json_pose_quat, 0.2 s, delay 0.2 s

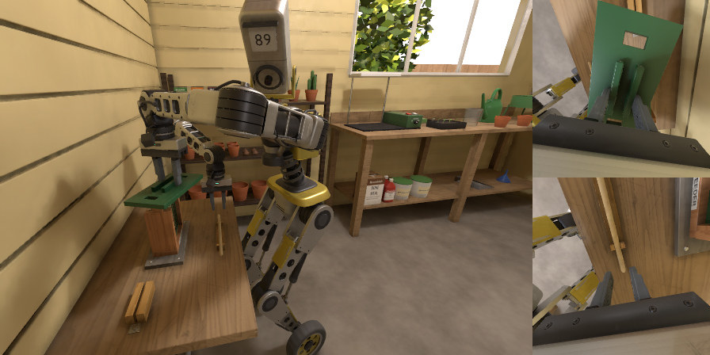R 247 -65 67, 0 0 -100, 95 -30 0, 30. L 422 73 262, -1 0 -100, 75 -66 -1, 39. Base. Camera 493 750 514, -46 -81 -37, -87 49 -1
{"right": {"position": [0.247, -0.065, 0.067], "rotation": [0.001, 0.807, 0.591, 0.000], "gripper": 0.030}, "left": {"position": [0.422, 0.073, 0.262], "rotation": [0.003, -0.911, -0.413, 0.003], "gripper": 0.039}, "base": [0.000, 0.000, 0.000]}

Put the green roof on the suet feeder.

{"left": {"position": [0.435, 0.003, 0.269], "rotation": [0.000, -0.838, -0.545, 0.002], "gripper": 0.029}}
